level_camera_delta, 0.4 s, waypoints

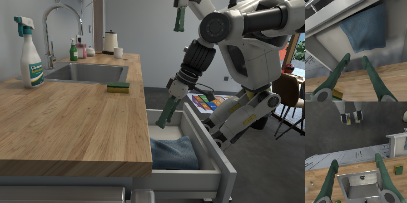R 151 -30 1185, 0 100 0, 8 0 -100, 124. L 65 287 604, -30 94 15, -45 0 -89, 40. Camera 1164, 3 34 94, 100 -8 0

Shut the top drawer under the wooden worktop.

L515470515496477488497
